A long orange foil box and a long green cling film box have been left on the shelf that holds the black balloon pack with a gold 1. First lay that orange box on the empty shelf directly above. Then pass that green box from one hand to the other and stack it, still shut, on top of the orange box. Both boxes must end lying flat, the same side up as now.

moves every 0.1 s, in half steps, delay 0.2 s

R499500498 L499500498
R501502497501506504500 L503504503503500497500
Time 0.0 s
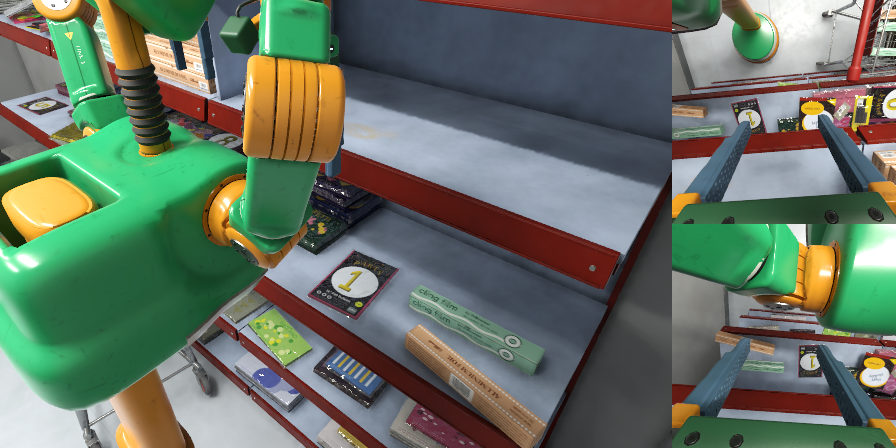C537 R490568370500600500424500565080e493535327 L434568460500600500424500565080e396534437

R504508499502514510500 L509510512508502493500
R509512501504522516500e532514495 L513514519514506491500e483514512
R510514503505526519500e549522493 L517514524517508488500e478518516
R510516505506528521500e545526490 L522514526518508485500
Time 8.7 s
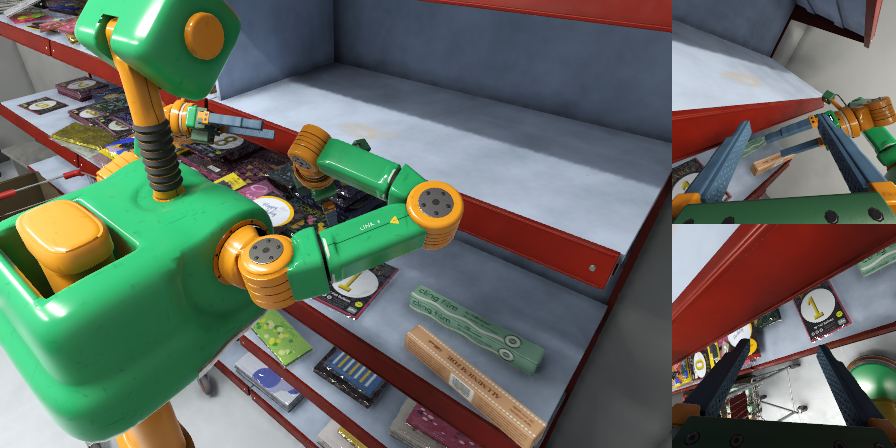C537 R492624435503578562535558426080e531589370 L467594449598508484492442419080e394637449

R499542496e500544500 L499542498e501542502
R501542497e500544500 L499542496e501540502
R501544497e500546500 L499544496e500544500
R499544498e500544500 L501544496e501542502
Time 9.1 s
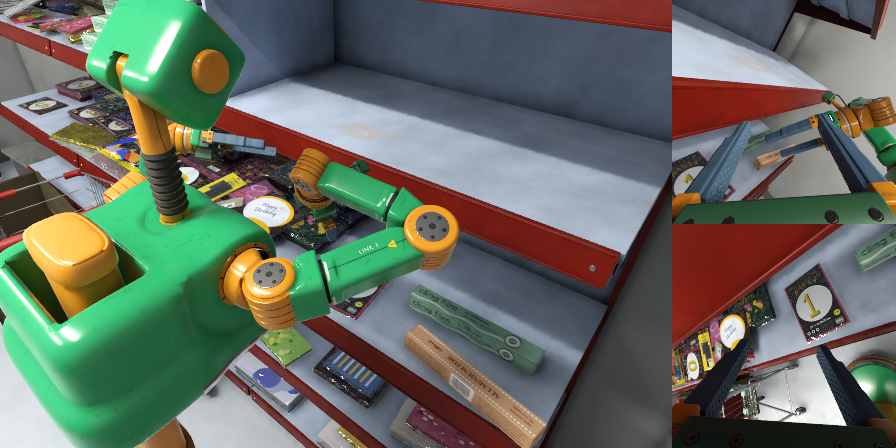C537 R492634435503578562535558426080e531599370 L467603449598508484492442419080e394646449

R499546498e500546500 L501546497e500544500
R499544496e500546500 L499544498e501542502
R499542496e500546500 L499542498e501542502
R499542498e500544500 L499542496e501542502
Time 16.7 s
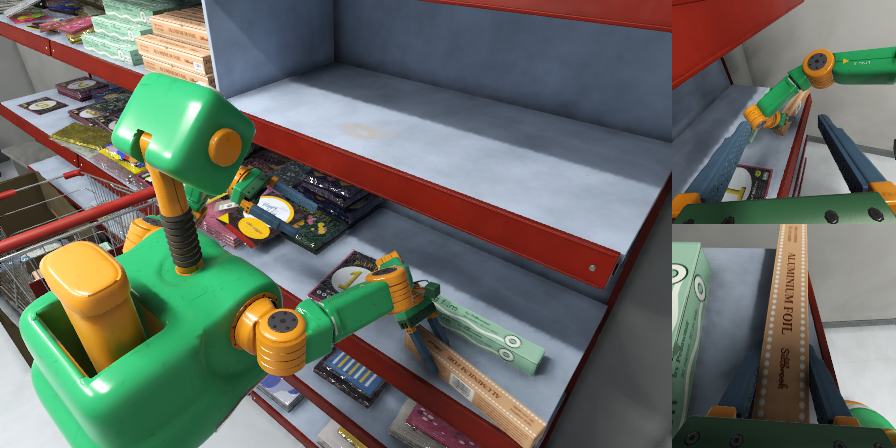C537 R555705400546569445423500436043e521640388 L485631428586538466464500407080e411651464

R499488496
R498476494e505478496
R493464492500498500500
R486452490500496500500
R476440487498492501500
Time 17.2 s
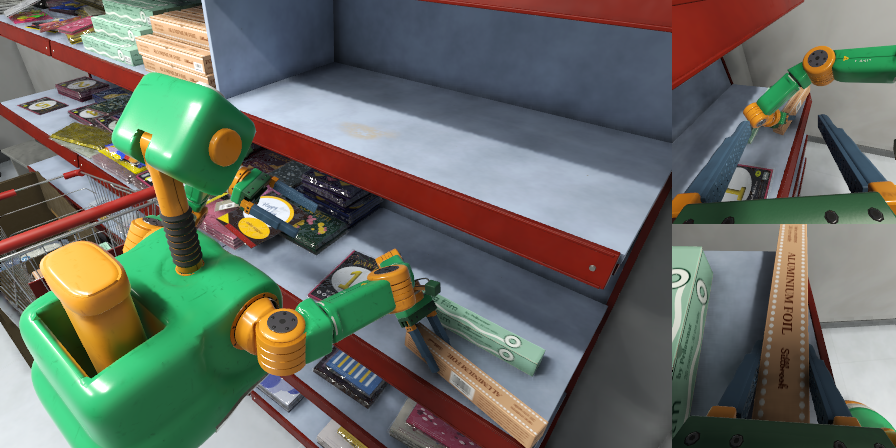C537 R555703400546570445424500435043e522637387 L485631428586538466464500407080e411651464

R467430486498490501500
R458420485498488501500e509446478
R454412485497486499500e496428484
R450410484497484499500e483414489
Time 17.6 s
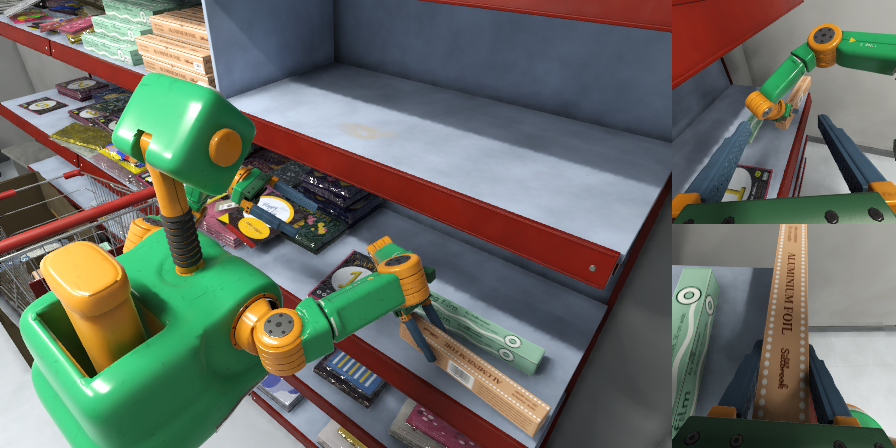C537 R551691398550570449428501430043e526627382 L485631428586538466464500407080e411651464

R450410484496484501500e473410489
R451408484496486501500e465414485
R454408485496488501500e456416480
R458408485496490501500e451422475
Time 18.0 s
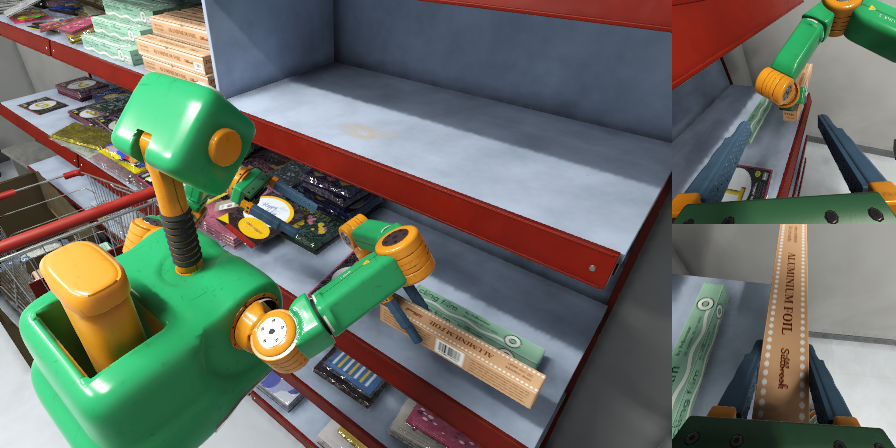C537 R540672395557570456438501422043e524610378 L485631428586538466464500407080e411651464

R463412486498492501500e449432472
R474424488497494499500e463452473
R488440491497498499500e479474482
R496466495
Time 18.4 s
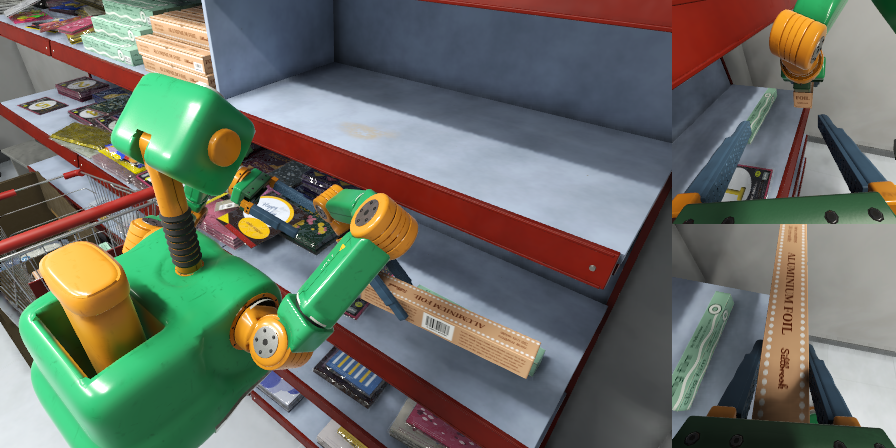C537 R532652392560570461445501416043e514593371 L485631428586538466464500407080e411651464

hold
hold
hold
R497498499
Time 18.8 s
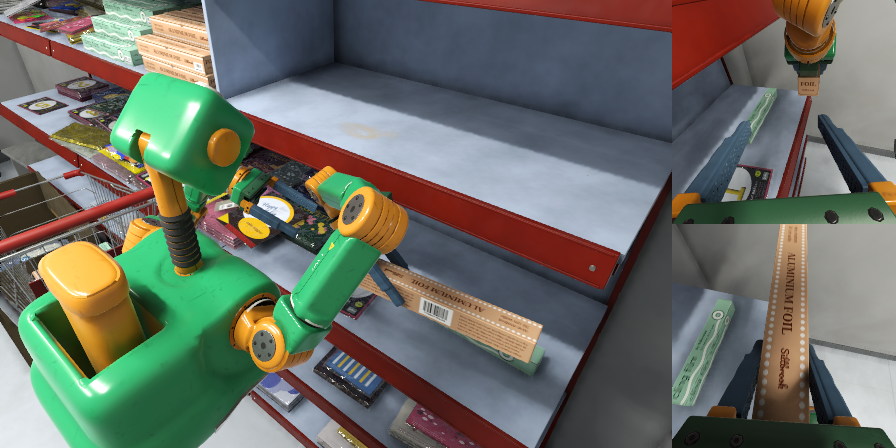C537 R530644391561569461446500416043e512589368 L485631428586538466464500407080e411651464

R497492499 L499492496
R499482498e500484500 L499482498e501480502
R499470498e501468502 L499470498e497468499
R499460496e501458502 L497460499e497460499
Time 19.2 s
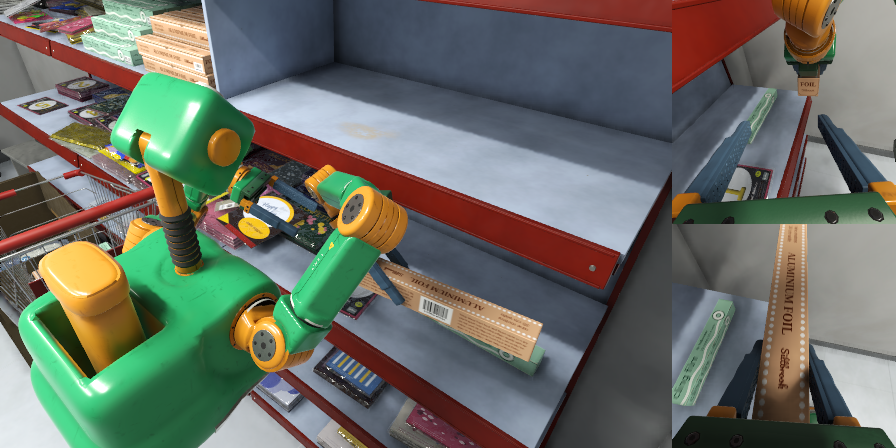C537 R530644391561569461446500416043e511589368 L485630428586538466464500407080e411650464

R497452497e500456500 L497452497e503452501
R499448498e499456498 L499450496e505450502
R499450498e498458501 L499452498e505452502
R499458498e501460502 L499458498e503458501
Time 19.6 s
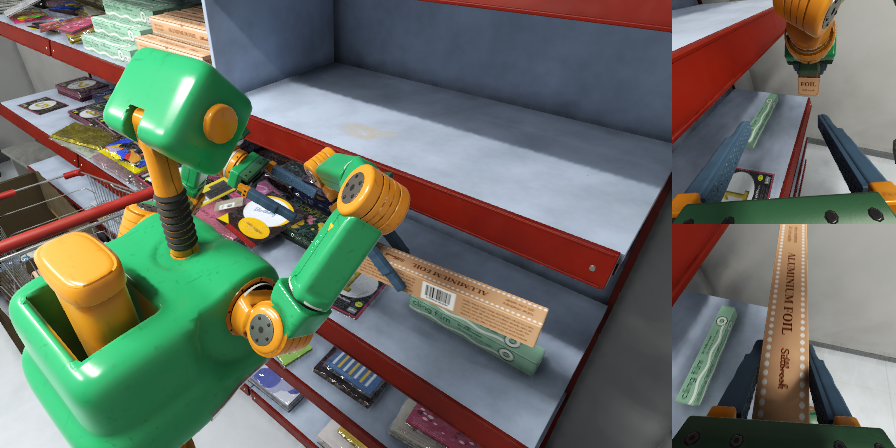C537 R530634391561570461446500416043e511581368 L485620428586538467464500407080e411642464

R499460498e501460502 L499460498e502460499
R499458498e501460502 L499460498e502460499
R497460497e501460502 L497462499e500462500
R497460497e501460502 L497460497e500460500
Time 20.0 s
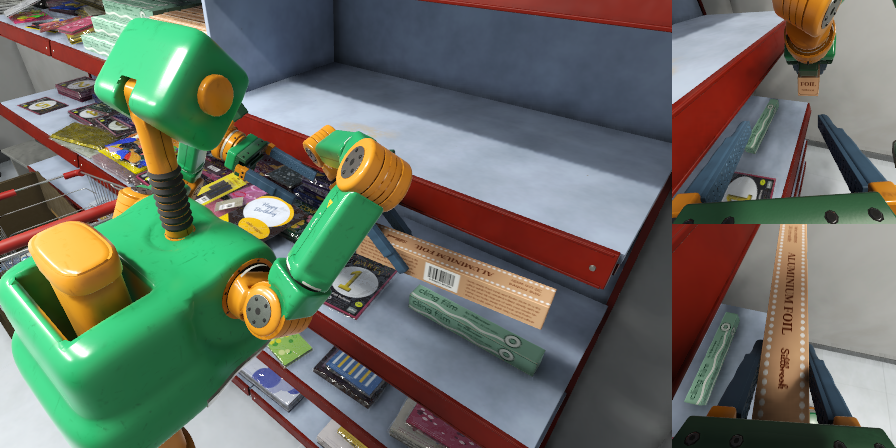C537 R530624391561569461446500416043e511572368 L485611428586538466464500407080e412632464

R499460498e501460502 L499458496e502458499
R499458498e501460502 L499458498e502458499
R499460498e501460502 L499460498e500460500
R499460498e501460502 L497460499e500460500
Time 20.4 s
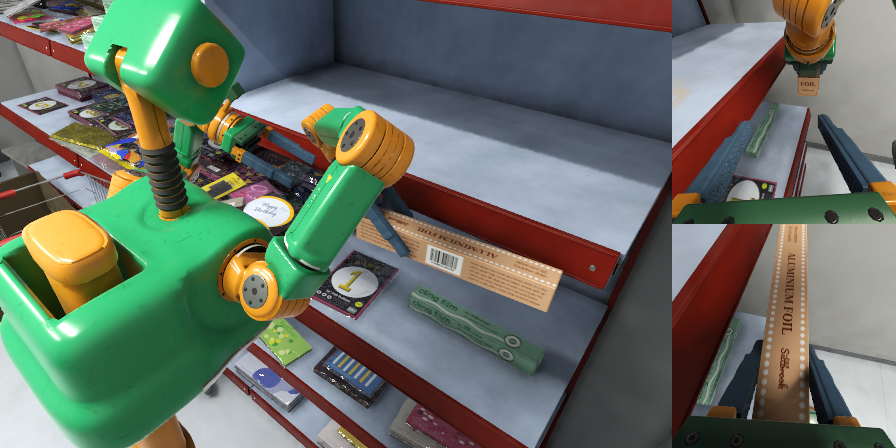C537 R530615391561569461446500416043e511563368 L485602428586538466464500407080e412623464

R499460496e501460502 L497460497e500460500
R497460497e501460502 L499462496e502462499
R497460499e499460503 L499462498e502462499
R499466498e501462504 L499466498e499466498
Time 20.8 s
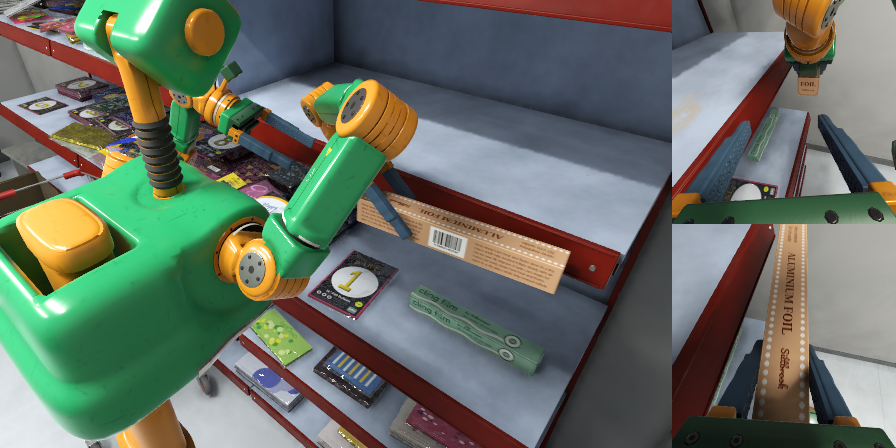C537 R530607391561569461446500416043e511554368 L485593428586538466464500407080e412614464

R499476498e504468505 L499476498e494474496
R499488498e501482504 Le496488495
hold
hold
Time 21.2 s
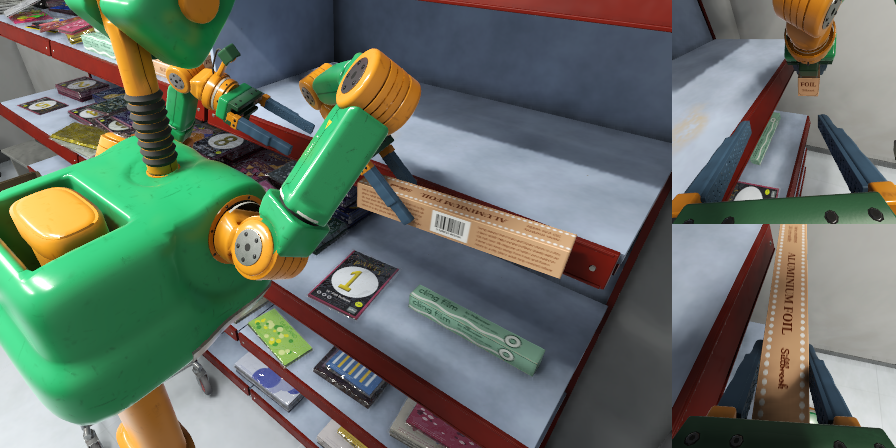C537 R530601391561569461446500416043e511546368 L485587428586538466464500407080e411607464

hold
L497498497
R497496497
R496474499500496500500
R494446506500490500500e476478485
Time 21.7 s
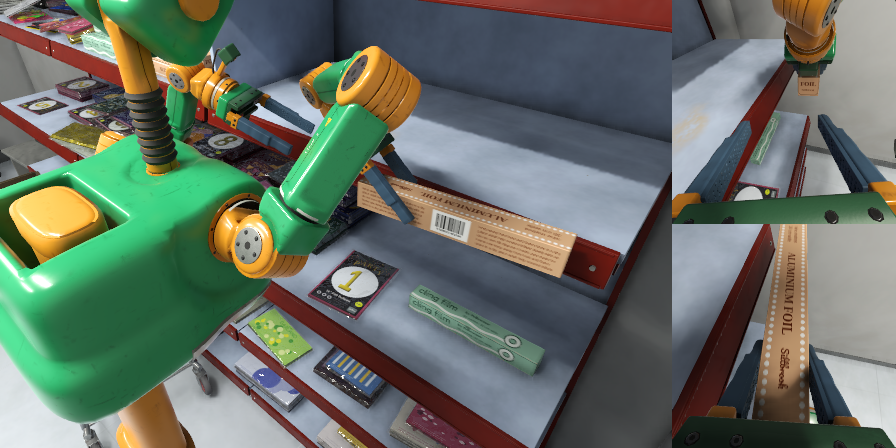C537 R530601391561569461446500416043e511546368 L485587428586538466464500407080e411607464

R505440526499480498500e471478491
R518452551499470498500e483490506
R532476569499464498500
R541496579499462498500
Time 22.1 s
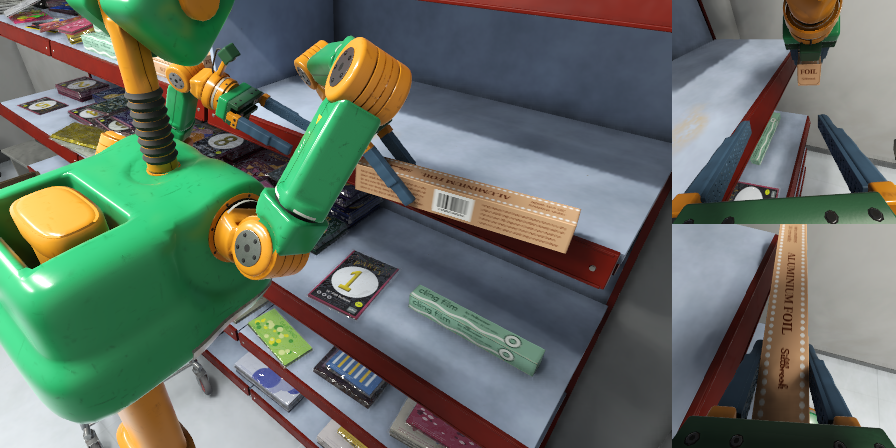C537 R530592394563570466453500412043e508542366 L485587428586538466464500407080e411607464

R545506582501462497500
R542506581501462497500
R537504574501462497500
R533500567504464499500
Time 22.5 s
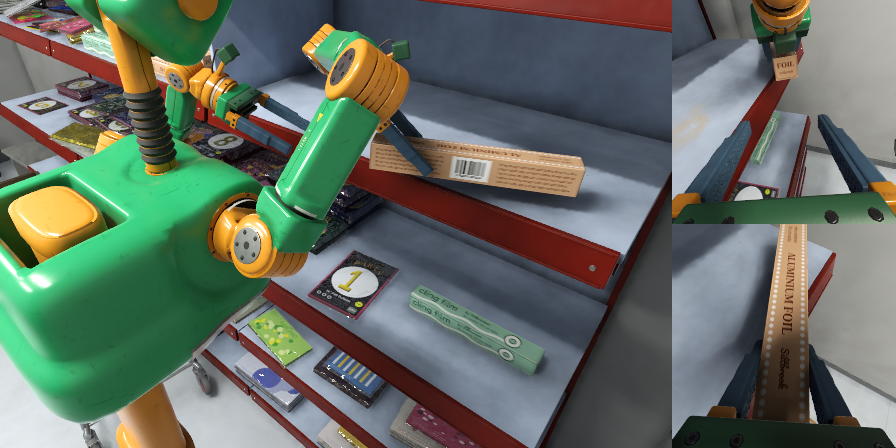C537 R538589411570570483478499402043e509545371 L485587428586538467464500407080e411607464

R529498562504468499500
R525498557501470497500
R523504551501472497500
R521508546502476499500
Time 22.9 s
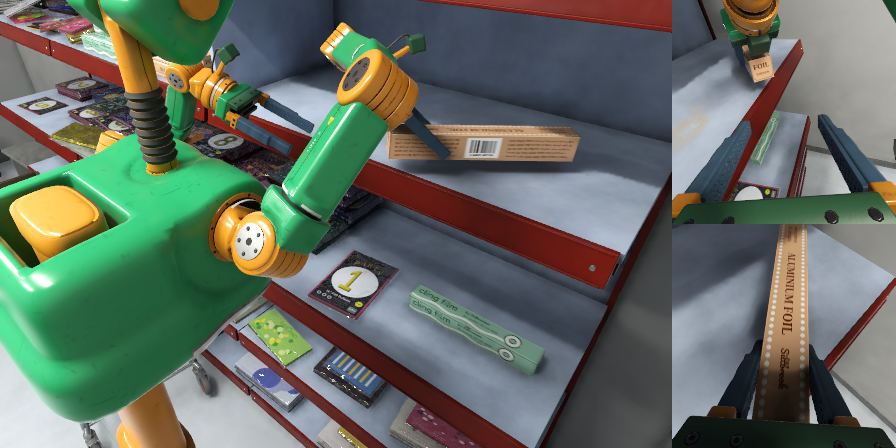C537 R545590426571570502504499400043e512548374 L485587428586538467464500407080e411607464

R518514538502480499500
R513522531501484497500
R507526521501488497500
R504528511502492499500
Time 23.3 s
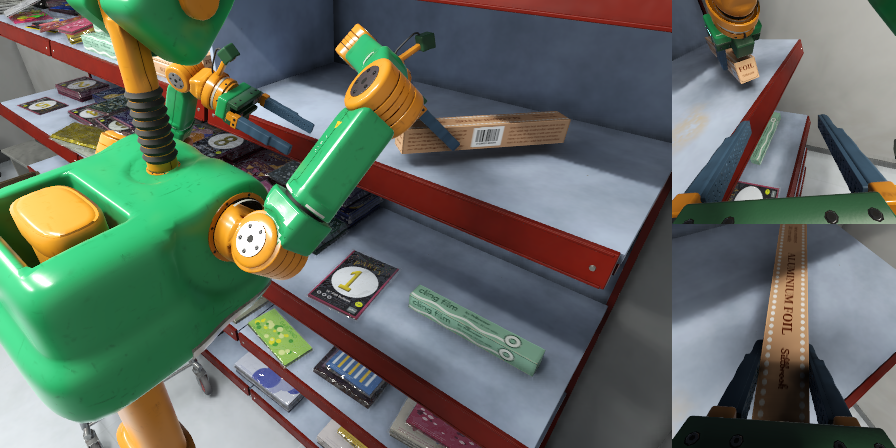C537 R549591436570570514520499402043e514551376 L485587428586538467464500407080e411607464

R501524504
R500518500500498500500
R499512498
hold
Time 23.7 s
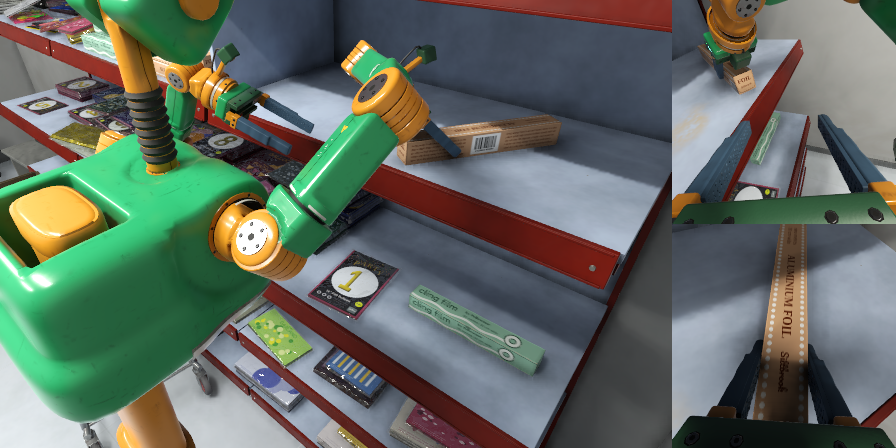C537 R551597440570569520527500404044e516554377 L485587428586538466464500407080e411607464

hold
R499502498500500500536
hold
hold
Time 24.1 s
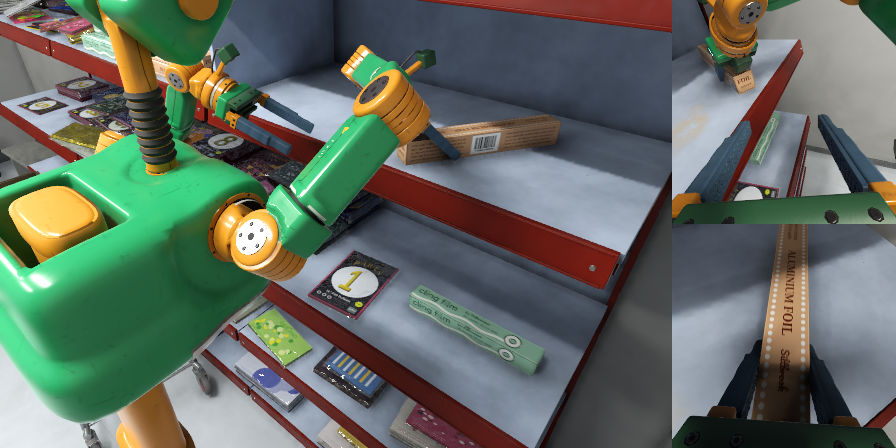C537 R551598440570569520528500404043e516555377 L485587428586538466464500407080e411607464

hold
hold
hold
hold
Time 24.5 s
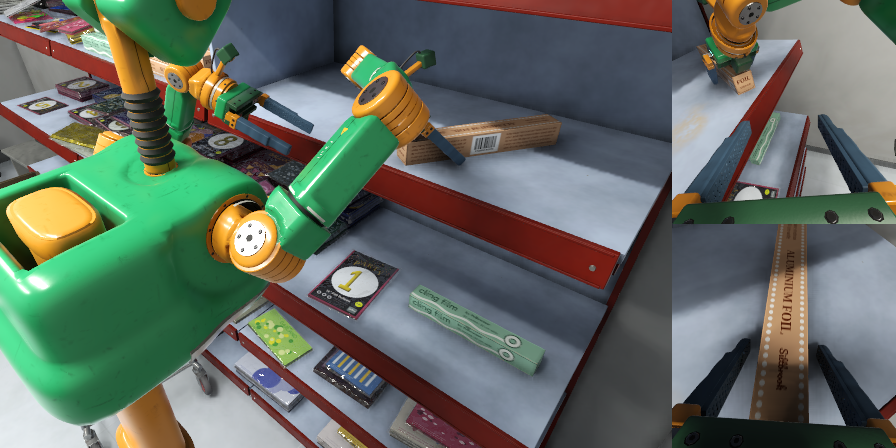C537 R551598440570569520528500404079e516555377 L485587428586538466464500407080e411607464

R492488496
R481474494
R471462489e482476492
R463454481501498502500e480474486
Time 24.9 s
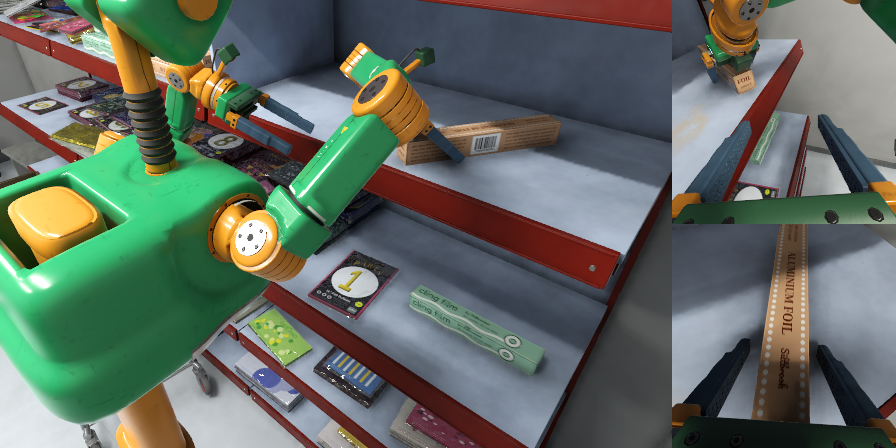C537 R551597440569569520528500404079e516554377 L485587428586538466464500407080e411607464

R452454468501494502500e487474475
R447462460499490503500e493476462
R447482449499484503500
R451502441499478503500
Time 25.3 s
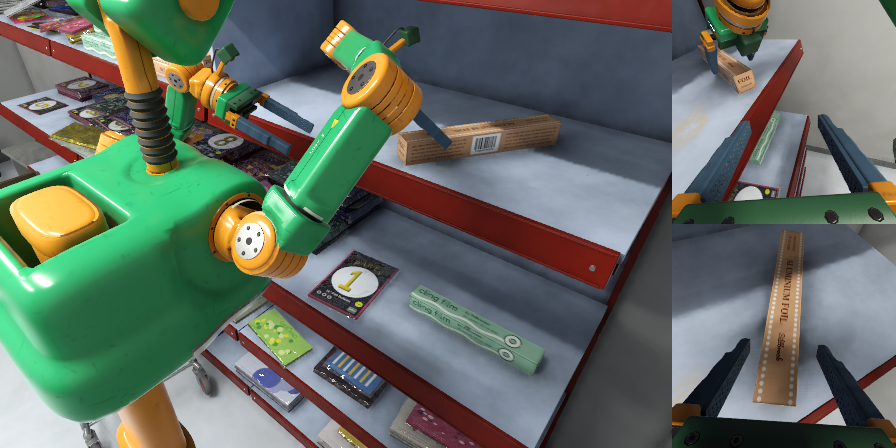C537 R541587436568569523531500405079e513549373 L484587428586538466464500407080e411607464

R455520435498476505500
R459532434496476506500
R461542433495476508500
R462548437495478508500 L499500498
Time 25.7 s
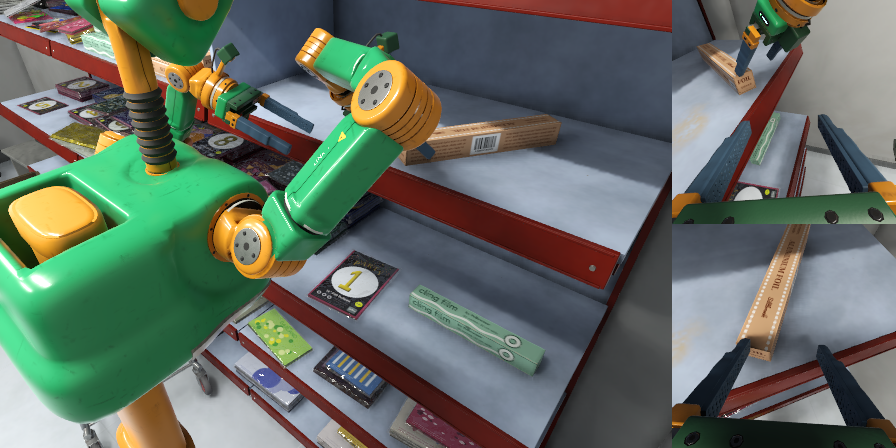C537 R531588423563570534547501412079e516547359 L485587428586538466463500407080e411607464

R471548449493482509500
R480544463493488509500
R491526480
R495510493
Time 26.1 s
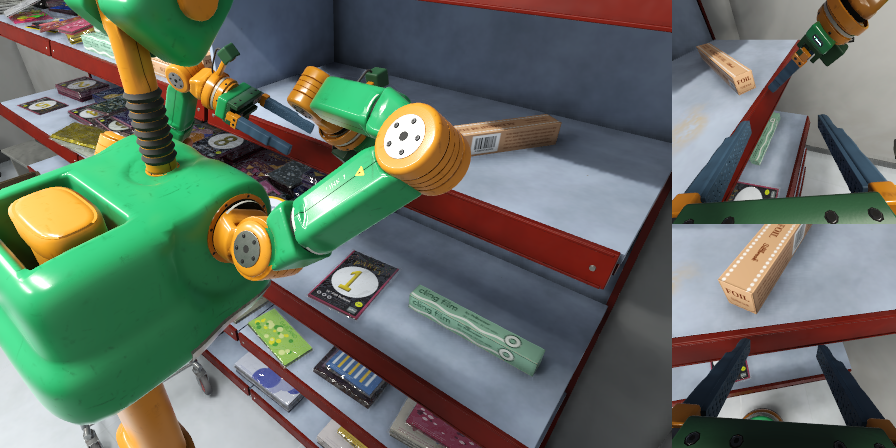C537 R525597412555573541559500419079e521552346 L485587428586538466464500407080e411607464

hold
R497500497498500501500
hold
hold
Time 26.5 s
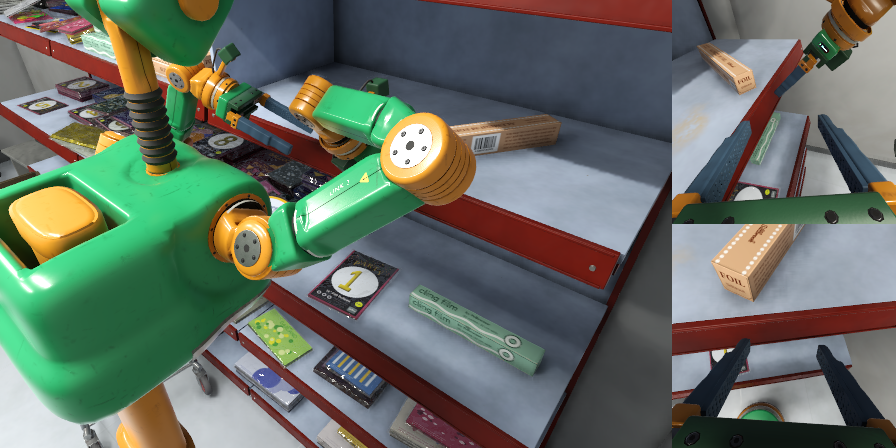C537 R524600410552575540561500420079e522554344 L485587428586538466464500407080e411607464

hold
R497506499 L499506498
R497516499e495510498 L499514498e503514501
R497526499e494524496 L497524499e503524501
R497534499e499536498 L497534499e503534501
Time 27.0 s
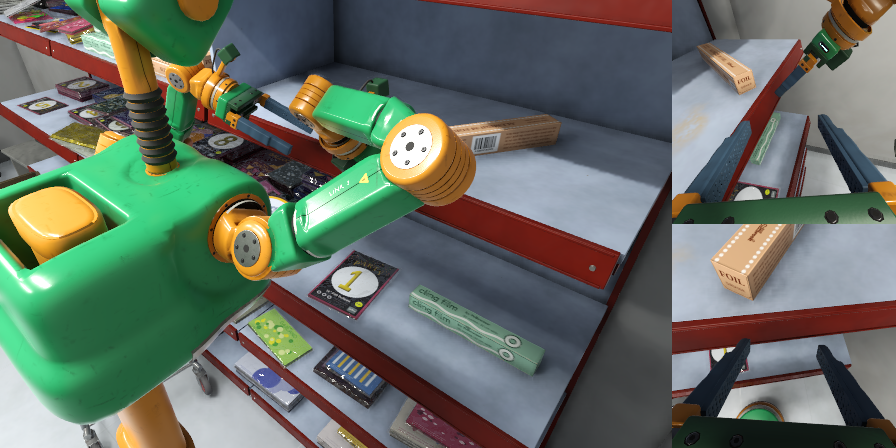C537 R524600410552576540561500421079e522554344 L485587428586538466464500407080e411608464

R499542498e503542501 L497544499e499542498
R499550498e503546503 L499552498e497550497
R499552498e503546503 L499554498e497550497
R497546499e503544501 L497546499e500544500
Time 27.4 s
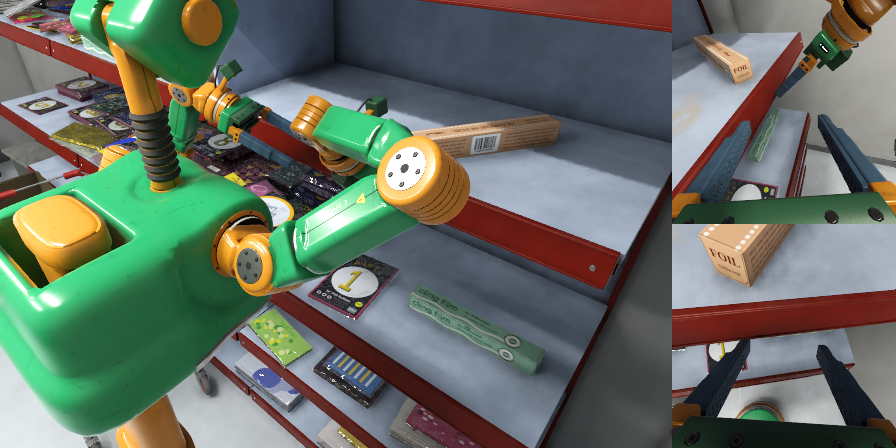C537 R524608410552576540561500421079e522561344 L485595428586538466464500407080e411615464

R497544499e500544500 L497544499e500544500
R499544498e500544500 L497544497e502544499
R499544498e502544499 L497544497e502544499
R499540498e500544500 L499540498e503540501
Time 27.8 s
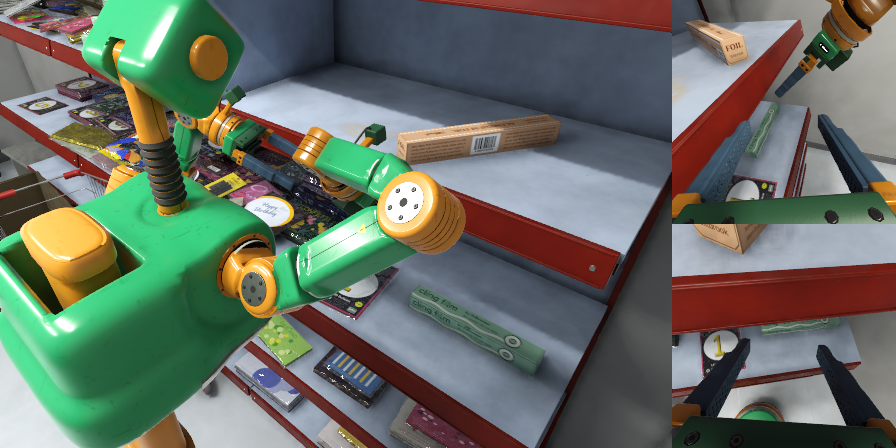C537 R524619410552576540561500421079e522571344 L485606428586538466464500407080e410625463

R497544499e501544502 L499544498e500542500
R497542499e501544502 L497544499e500542500
R497542499e500544500 L497542499e503542501
R499544498e502546499 L497544499e502544499
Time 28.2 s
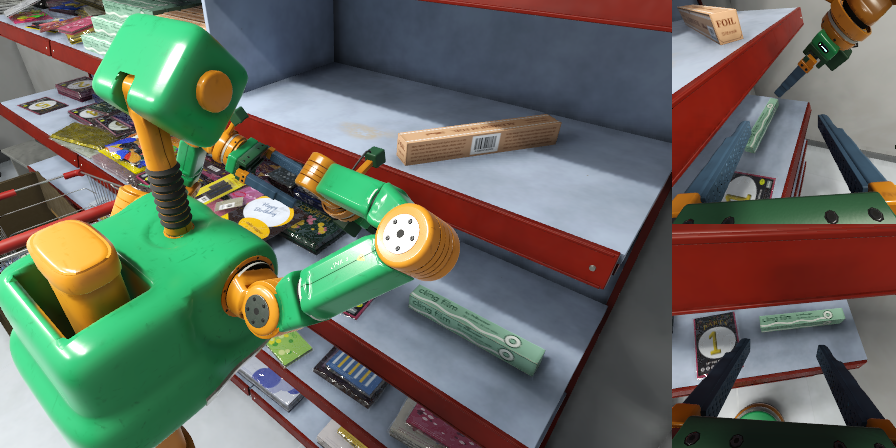C537 R524627410552576540561500421079e522580344 L485614428586538466464500407080e410635463

R499544498e502544499 L499546498e502544499
R499544498e500544500 L499546498e500544500
R497544499e500544500 L499544498e503542501
R497544499e500546500 L497544499e503542501
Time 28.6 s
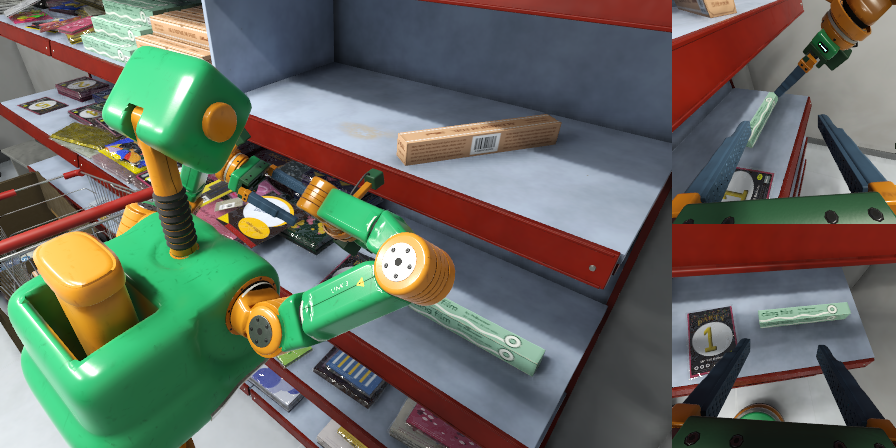C537 R524638410552576540561500421079e522590344 L485625428586538466464500407080e410645463

R497544499e502546499 L497544499e502544499
R499542498e502546499 L497542499e502542499
R499538498e499544498 L499538498e505538502
R499530498e497538497 L499530498e508530504
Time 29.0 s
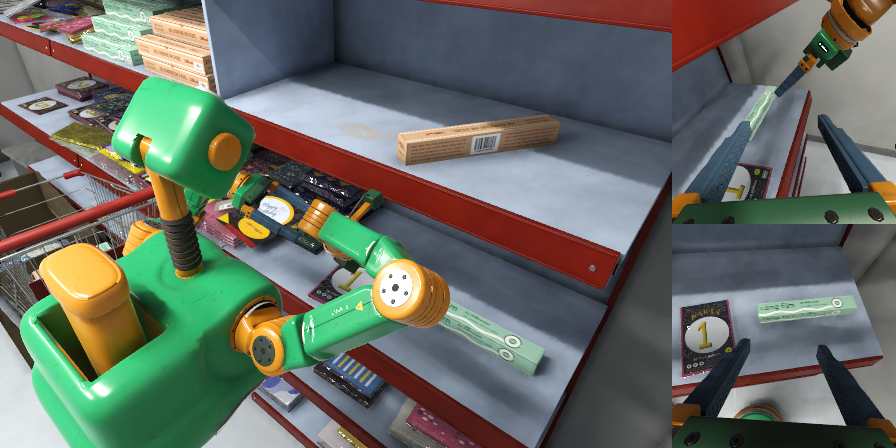C537 R524646410552576540561500421079e522600344 L485633428586538466464500407080e410654463

R497518499e499524498 L497518499e505518502
hold
R497502499
hold
